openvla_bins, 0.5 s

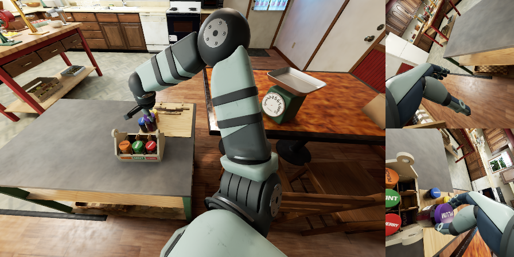R -197 -57 617, 12 61 78, -56 -61 56, 43, tips 13 11 105, 21 66 106, 5 66 106, -8 35 48. L -545 297 213, 0 67 74, 77 48 -43, 81, tips 13 10 103, 18 -89 104, 3 -89 105, -11 -90 102. Base. Head -50 48. Camera 640, 0 -67 -74

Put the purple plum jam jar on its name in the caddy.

123 148 140 128 128 127 87 128 128 128 128 128 128 128 128 128 128 128 128 128 128 128 128 128 128 255 128 128 128 128 128 128 128 128 128 128 128 128 128 128 128 128 128
